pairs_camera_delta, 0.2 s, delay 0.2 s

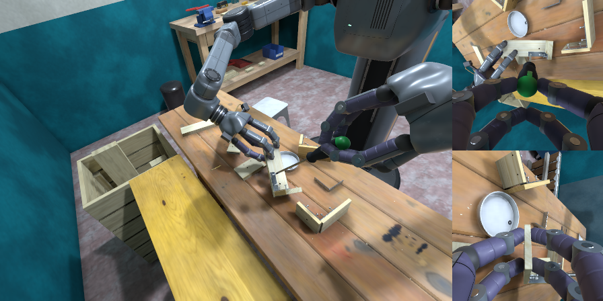R 138 2 643, 82 56 9, 33 -33 -88, 1, tips 22 -10 175, 22 10 175, -22 9 175, -22 -12 175. L 202 -13 377, -39 30 87, 16 95 -26, 19, tips 22 18 175, 22 -20 175, -22 -8 175, -22 4 175. Camera 1304, -17 -71 -68

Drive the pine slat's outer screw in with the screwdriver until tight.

R: position x=+0 y=+0 z=-1 rotation rx=-0.3 ry=+0.0 rz=+0.0 grip=-1 thumb thumb_x=+0 thumb_y=+23 thumb_z=-12 index index_x=+0 index_y=-38 index_z=-25 middle middle_x=+0 middle_y=-30 middle_z=-17 ring ring_x=+0 ring_y=+39 ring_z=-24 | L: position x=+9 y=+13 z=-2 rotation rx=+14.9 ry=-15.5 rz=-40.5 grip=-15 thumb thumb_x=+0 thumb_y=-24 thumb_z=-12 index index_x=+1 index_y=+36 index_z=-18 middle middle_x=+0 middle_y=+35 middle_z=-22 ring ring_x=+0 ring_y=-36 ring_z=-23
